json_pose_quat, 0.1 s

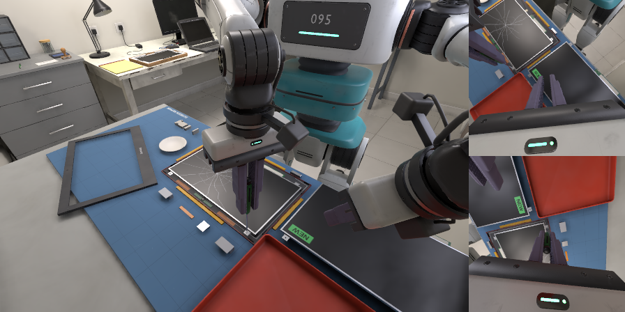R 551 44 106, 0 0 -100, 86 -51 0, 13. L 500 193 119, -32 -38 -87, -77 63 0, 16. Base. Camera 801 195 443, -65 -46 -61, -56 83 -2
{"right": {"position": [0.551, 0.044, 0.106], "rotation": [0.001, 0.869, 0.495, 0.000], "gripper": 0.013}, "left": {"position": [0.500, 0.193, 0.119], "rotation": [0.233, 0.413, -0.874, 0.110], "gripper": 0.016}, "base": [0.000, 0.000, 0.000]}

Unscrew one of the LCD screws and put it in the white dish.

{"right": {"position": [0.551, 0.044, 0.100], "rotation": [0.001, 0.864, 0.503, 0.000], "gripper": 0.000}}
